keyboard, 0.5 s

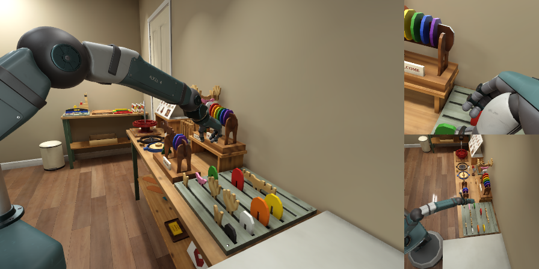R 29 228 775, -16 87 46, 94 0 33, 24, tips 15 27 124, 24 66 125, 6 66 125. Base. Camera 1254, 1 26 97, 100 -3 0

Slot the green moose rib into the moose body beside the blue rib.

> d1 r1 s1 x1 B 74 3 5.1
